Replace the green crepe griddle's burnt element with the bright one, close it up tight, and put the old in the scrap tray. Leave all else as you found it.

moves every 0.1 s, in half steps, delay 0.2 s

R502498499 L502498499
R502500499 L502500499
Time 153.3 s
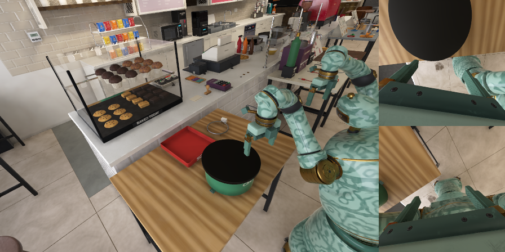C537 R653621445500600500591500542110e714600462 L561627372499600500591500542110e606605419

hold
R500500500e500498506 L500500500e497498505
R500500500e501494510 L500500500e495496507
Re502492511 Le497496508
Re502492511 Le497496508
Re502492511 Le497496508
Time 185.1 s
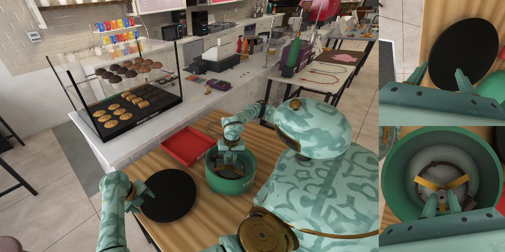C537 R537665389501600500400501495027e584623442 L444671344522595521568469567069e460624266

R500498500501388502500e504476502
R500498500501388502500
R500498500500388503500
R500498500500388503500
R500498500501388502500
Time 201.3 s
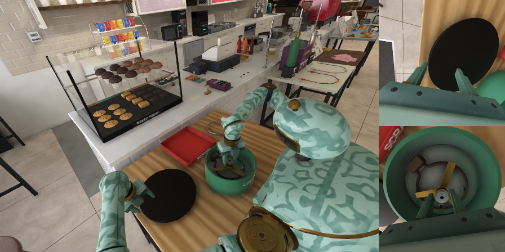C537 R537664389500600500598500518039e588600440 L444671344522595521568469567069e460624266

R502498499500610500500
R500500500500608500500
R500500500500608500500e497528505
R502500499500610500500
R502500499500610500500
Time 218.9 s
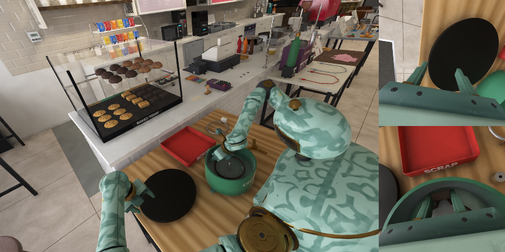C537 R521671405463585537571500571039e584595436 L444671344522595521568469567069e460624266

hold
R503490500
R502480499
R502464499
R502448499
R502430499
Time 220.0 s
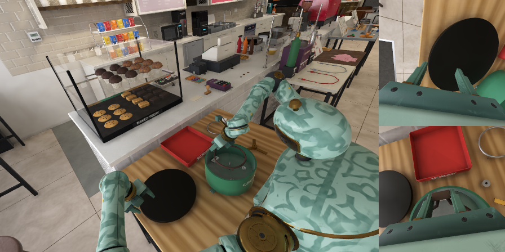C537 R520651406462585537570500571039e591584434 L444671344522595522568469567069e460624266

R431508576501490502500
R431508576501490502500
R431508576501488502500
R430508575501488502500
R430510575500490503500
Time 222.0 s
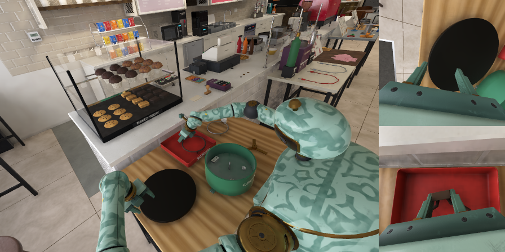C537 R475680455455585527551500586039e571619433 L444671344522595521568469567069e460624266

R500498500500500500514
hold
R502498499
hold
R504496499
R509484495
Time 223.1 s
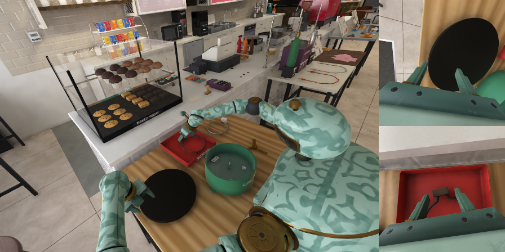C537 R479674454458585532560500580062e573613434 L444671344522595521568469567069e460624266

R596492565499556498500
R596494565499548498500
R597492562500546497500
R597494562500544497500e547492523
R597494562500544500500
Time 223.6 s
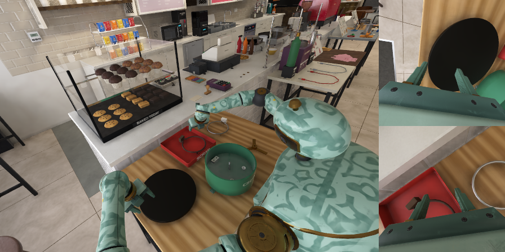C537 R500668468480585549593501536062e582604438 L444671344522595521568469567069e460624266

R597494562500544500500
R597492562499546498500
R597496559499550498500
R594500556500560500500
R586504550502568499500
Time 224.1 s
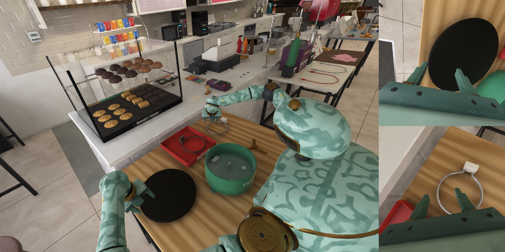C537 R526666484502585553600501495062e594602443 L444671344522595522568469567069e460624266

R556510528500564497500
R524516506499552498500
R505512496500530500500
R500502497
hold
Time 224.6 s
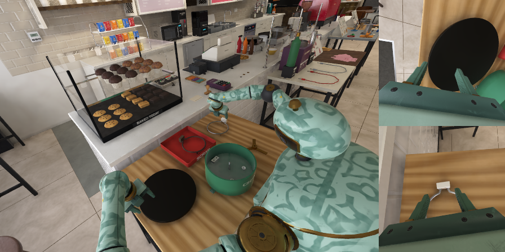C537 R544669494530585543582500443062e593604443 L444671344522595521568469567069e460624266

hold
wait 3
R500500500
hold
hold
hold
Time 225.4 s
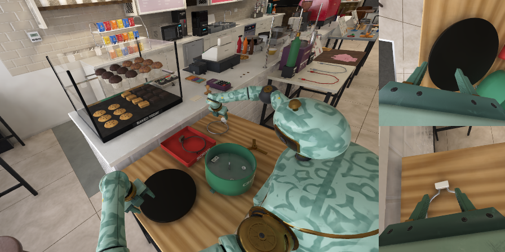C537 R544669494531585542580500440062e591605443 L444671344522595521568469567069e460624266

R504508505500500500497
R509518511
R516530515500498500500
R520536520
R519534518500498500500
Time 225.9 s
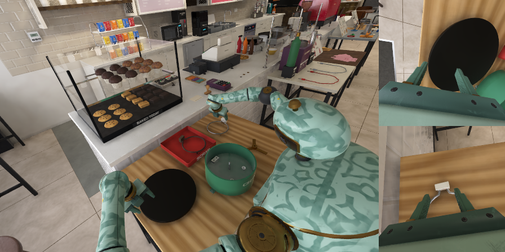C537 R545672496531585542580500440059e591606443 L444671344522595521568469567069e460624266

R513528515500498500500
R511522512
R508516509
R505508503
hold
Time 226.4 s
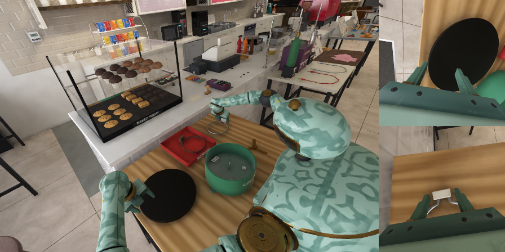C537 R549680500531585543581500441059e593611445 L444671344522595521568469567069e460624266

hold
R500498500500500500460
R500498500500500500460
R502500499500500500460
R502500499500500500490
R502500499500500500490
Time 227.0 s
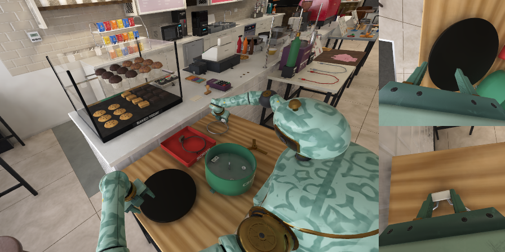C537 R549681501531585543581500441039e593612445 L444671344522595521568469567069e460624266

R502500499500500500490
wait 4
R500486500
R500470500
R500444500501496502500
R500420497501490502500
R498402494500474500500
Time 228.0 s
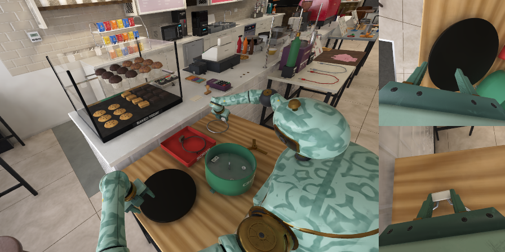C537 R549677501531585543581500442039e594610445 L444671344522595521568469567069e460624266

R492398485500460500500
R486416454500456500500
R478442421499458498500
R473468402499464498500
R470484393500470500500e514482495
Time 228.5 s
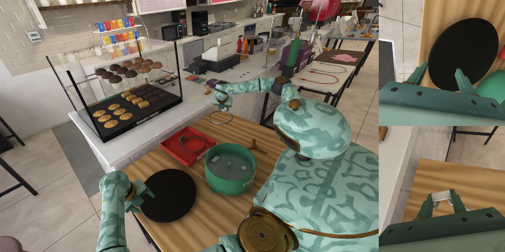C537 R546654494516585551595501469039e604595444 L444671344522595521568469567069e460624266

R470492390500472500500e506486495
R470494390499472498500
R472494389497474500500
R472494389497474500500
R469496389499472498500
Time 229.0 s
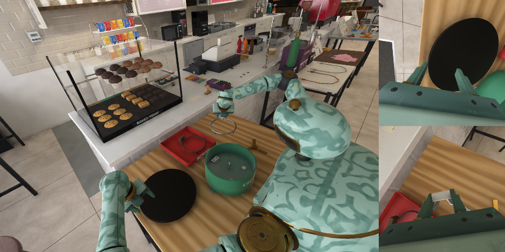C537 R538650465501584554600500498039e608588442 L444671344522595521568469567069e460624266

R469496389499472498500
R469494389498472501500
R471494387498472501500
R471496387497472500500
R471500387499470498500
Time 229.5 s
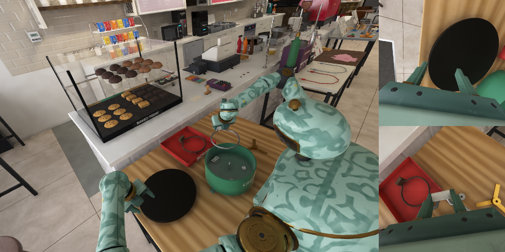C537 R531648438488584552598500522039e601583438 L444671344522595521568469567069e460624266

R469512389499462498500
R470526396497456500500
R479550433497454500500
R488568471498456501500
R496564490498470501500
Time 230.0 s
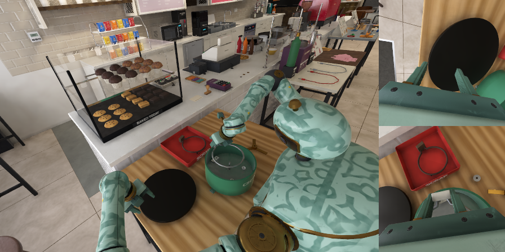C537 R522651407471585545583499556039e588581431 L444671344522595521568469567069e460624266

R500546494497486500500
R499522496
R500506497500498500500
R502500499
hold
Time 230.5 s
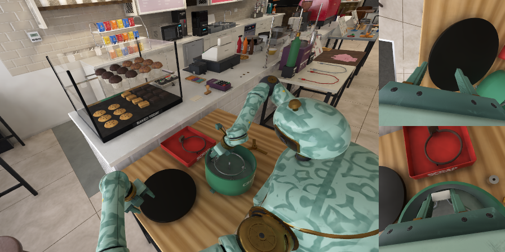C537 R521664405463585538571500570039e586589434 L444671344522595521568469567069e460624266

R502500499
R503508500
R503516500
R503518500
R502514499
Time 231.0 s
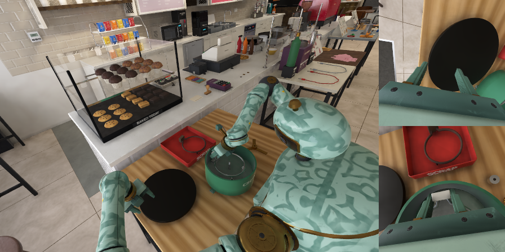C537 R521665405462585538571500571039e585590434 L444671344522595521568469567069e460624266

R502510499
R502510499
R502510499
R502510499e498512504
R502508499e497512503
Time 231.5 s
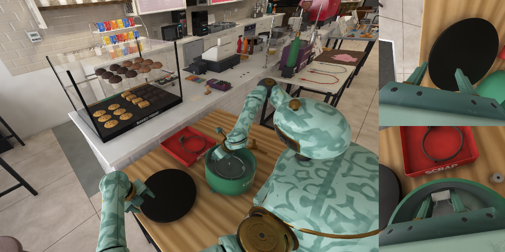C537 R521669405463585538571500571039e584592435 L444671344522595521568469567069e460624266

R502508499e497510503
hold
hold
hold
hold
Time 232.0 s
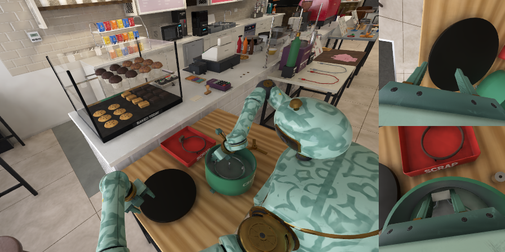C537 R521671405463585537571500571039e583594435 L444671344522595521568469567069e460624266

R502504499500500500514
hold
hold
R501498502
R504490499
R509478492
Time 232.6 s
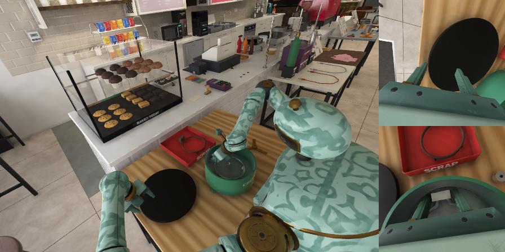C537 R521672405463585537571500571053e583595435 L444671344522595521568469567069e460624266

R515458484499500498497
R518434481495500494500
R532428494488500489500
R551438516484500485500
R570458534484500485500
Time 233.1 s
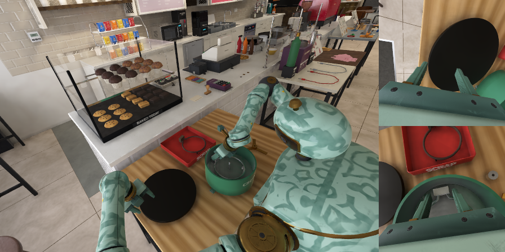C537 R524663402464586536571500571050e586589435 L444671344522595521568469567069e460624266

R582480545485500486500
R589494550488500486500
R590502551488500486500
R590502551489500488500
R590502551489502488500
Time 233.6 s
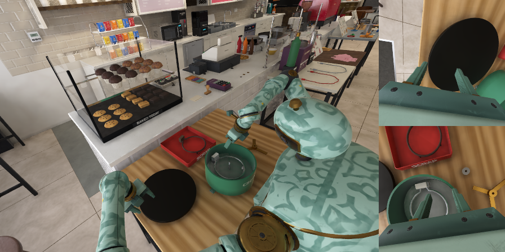C537 R543653411475594524571501571050e612587442 L444671344522595522568469567069e460624266

R591504553489502488500
R592506550489500488500
R590514549490500485500
R586528547488500484500
R568548539487502485500
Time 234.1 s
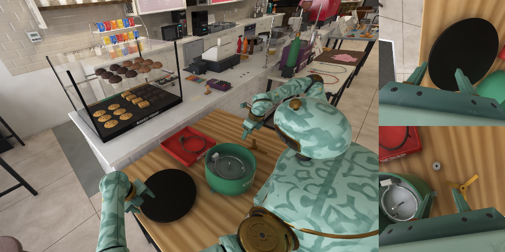C537 R567654425485598513571501571050e643597444 L444671344522595522568469567069e460624266

R543572521487502485500
R521576508488500486500
R508558501494500490500
R504532499
R503512500499500498500
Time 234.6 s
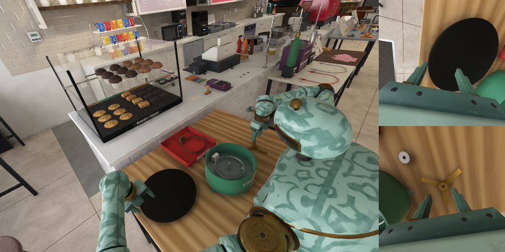C537 R582668433498600501571501571050e655608442 L444671344522595521568469567069e460624266

hold
hold
hold
R499514498500500500495
R499530498
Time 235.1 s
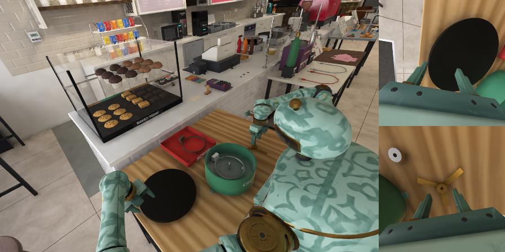C537 R582673433500600499571500571050e653609443 L444671344522595521568469567069e460624266

R502538499
R502540499
R500534500501500502500
R500524500
R502512499
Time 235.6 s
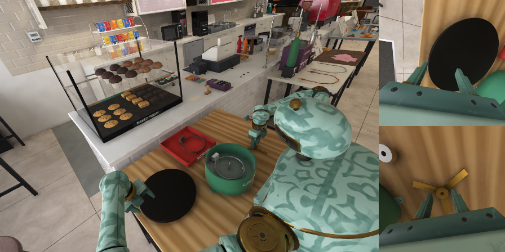C537 R582682433500600499571500571045e652612444 L444671344522595521568469567069e460624266

hold
hold
R500498500500500500460
R500498500500500500460
R500498500500500500467
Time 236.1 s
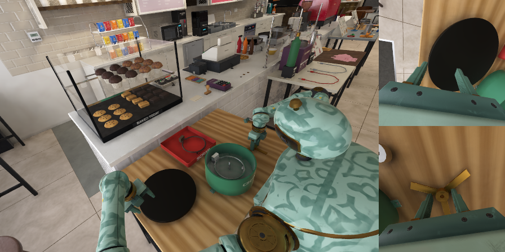C537 R582684433500600500571500571045e652613444 L444671344522595521568469567069e460624266

hold
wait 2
R502488499
R502472499e503486497
R502448499e507480496
R502424499e508476491
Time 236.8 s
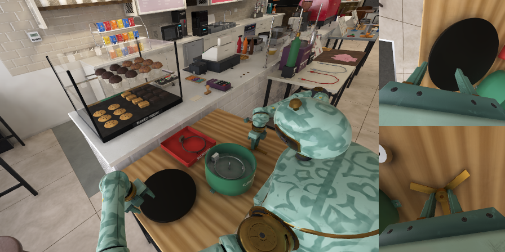C537 R582683433500600500571500571029e652613444 L444671344522595521568469567069e460624266

R502408499e505470490
R496400495e499464493
R477408477e473452500
R456426453
R438452438
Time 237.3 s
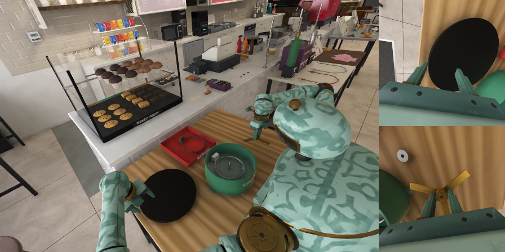C537 R582663433500600500571501571029e654605442 L444671344522595521568469567069e460624266

R427474429
R424490423
R423496421
R423498421
R422500422
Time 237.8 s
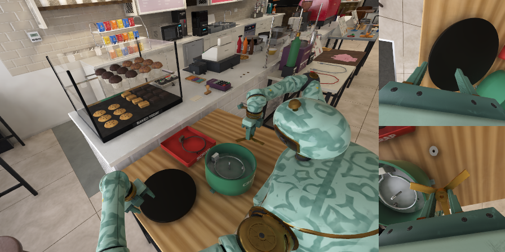C537 R568651418501600501571499570029e631592444 L444671344522595521568469567069e460624266

R422500422e390480477
R426504424
R435518432
R448532447
R471534470
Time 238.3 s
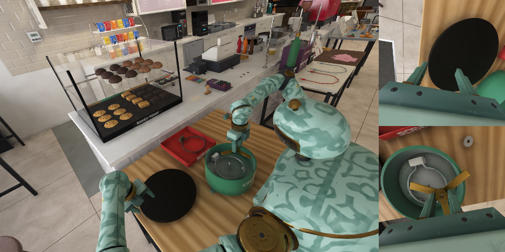C537 R545652396501600501571499570029e601586439 L444671344522595521568469567069e460624266

R489530488
R500518497
hold
R502500499
hold
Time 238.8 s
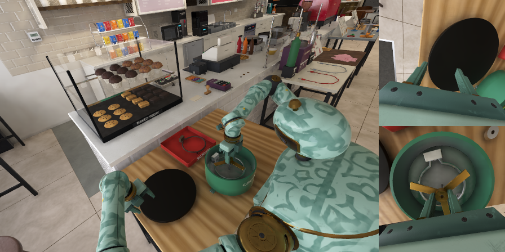C537 R537659389500600500571500570029e589590437 L444671344522595521568469567069e460624266

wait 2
R500504500
R501510502
R503514500
R502516499
R500522500
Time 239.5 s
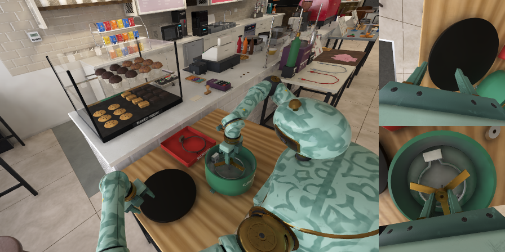C537 R537661389500600500571500571029e589591437 L444671344522595521568469567069e460624266

R500530500
R500528500
R500518500
R500508500
hold
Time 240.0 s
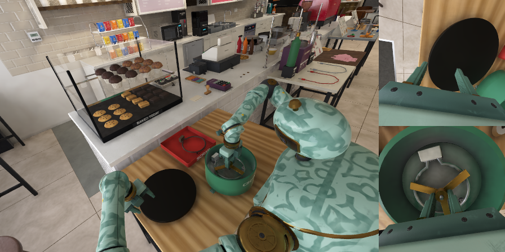C537 R538668389500600500571500571029e587595438 L444671344522595521568469567069e460624266

hold
R500504500500502500516
hold
hold
hold
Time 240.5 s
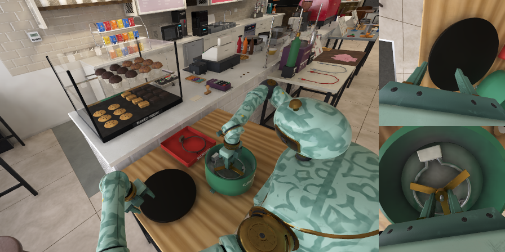C537 R538669389500600500571500570029e587595438 L444671344522595521568469567069e460624266

R503490500
R503474500
R503452503500496500505
R502432511500488500500
R509436537500484500500
R518462572500484500500
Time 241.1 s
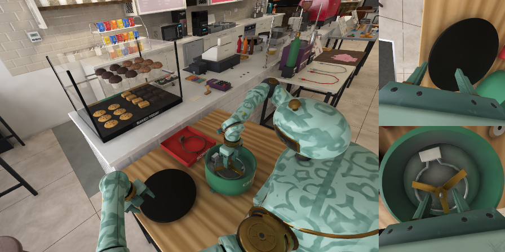C537 R538665389500600500571500570050e589592438 L444671344522595521568469567069e460624266

R524484594500486500500
R524494601500486500500
R523498602502486499500
R523500602502488499500
R522508601502488499500
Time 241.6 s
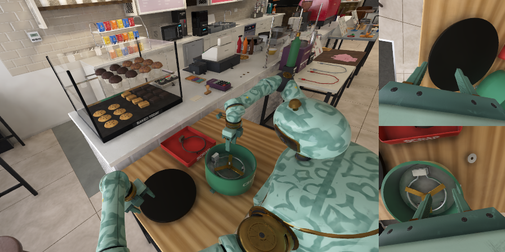C537 R542654408499600499560501580050e606589442 L444671344522595521568469567069e460624266

R523520599502486499500
R519542579503486500500
R511570549503486500500
R505578524502490499500
R502560509500494500500
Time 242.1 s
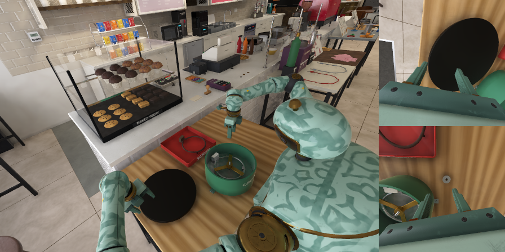C537 R548659434500600499549501587050e618594446 L444671344522595522568469567069e460624266

R503534500501496502500
R502514499
hold
hold
hold
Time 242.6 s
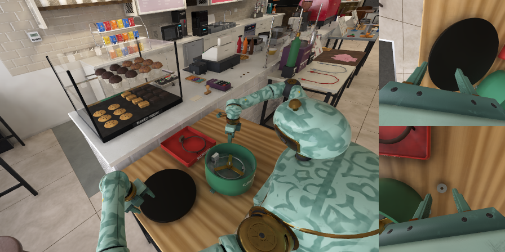C537 R549672437500600499543500590050e618601448 L444671344522595521568469567069e460624266

R502514499500500500495
R499530498
R499538498e489510502
R500538500e491512502
R500532500
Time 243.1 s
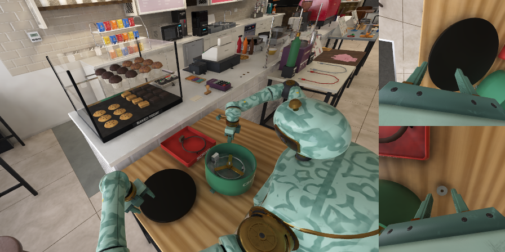C537 R548676437500600500543500590045e617603448 L444671344522595521568469567069e460624266

R503524500
R502512499
R502504499
hold
R502498499500500500460
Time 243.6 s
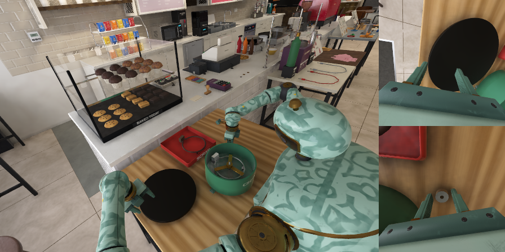C537 R548684437500600500543500590045e616605449 L444671344522595521568469567069e460624266

R500498500500500500460
R500498500500500500460
R502500499500500500490
R502498499500500500490
R502498499500500500490
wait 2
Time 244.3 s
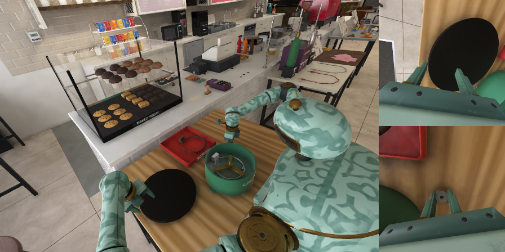C537 R548684437500600500543500590027e616605449 L444671344522595521568469567069e460624266

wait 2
R500488500
R500474500
R502450499
R502426499500498500500
R502408499500496500500
R499402493502492499500
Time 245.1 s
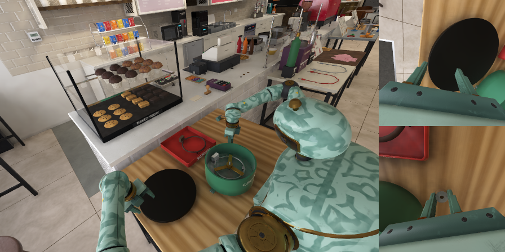C537 R548676437500600500543500590027e617603448 L444671344522595521568469567069e460624266

R494410468502488499500
R489428438499486498500
R483456417499486498500e469464482
R479480404500486500500
R479494397500486500500
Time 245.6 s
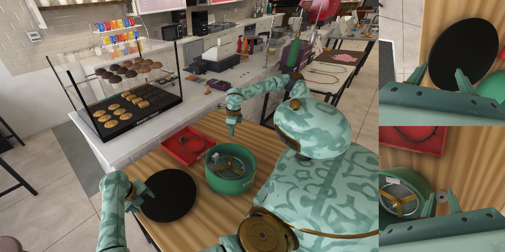C537 R546654428500600500534500594027e617591445 L444671344522595521568469567069e460624266

R479500394498488501500
R479504394498486501500
R479506397497484500500
R480516411497484500500
R486526432498482501500
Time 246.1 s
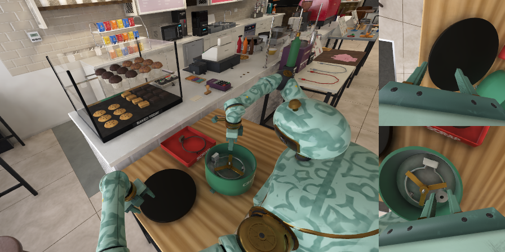C537 R540653401500600501522499598027e602586439 L444671344522595521568469567069e460624266

R492530464498486501500
R497530487
R500518497
R502506499
hold
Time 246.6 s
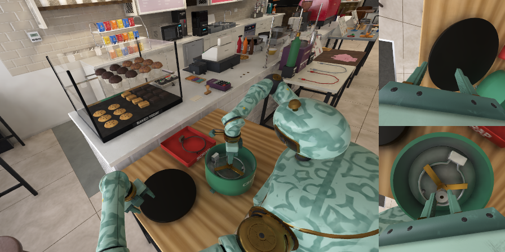C537 R537659389500600500511500599027e590588436 L444671344522595521568469567069e460624266

hold
R501500502
R501504502
R500506500
R500506500
R502508499
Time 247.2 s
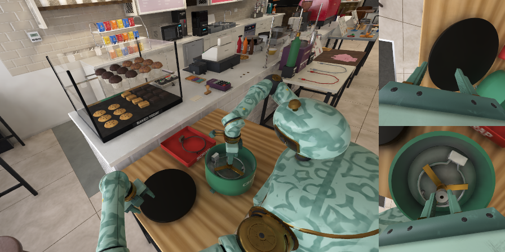C537 R537660389500600499511500599027e590589436 L444671344522595521568469567069e460624266

R500512500
R500510500
R500508500
hold
hold
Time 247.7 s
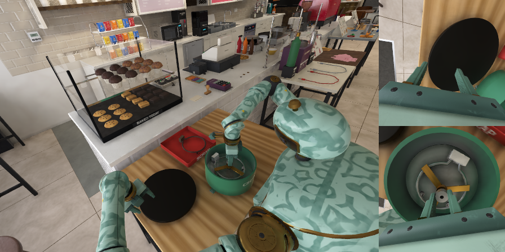C537 R538663389500600499511501599027e589590437 L444671344522595521568469567069e460624266

R500504500500546500500
R500502500500592500500
R500502500500610500500
R500502500500612500500
R500502500500614500500
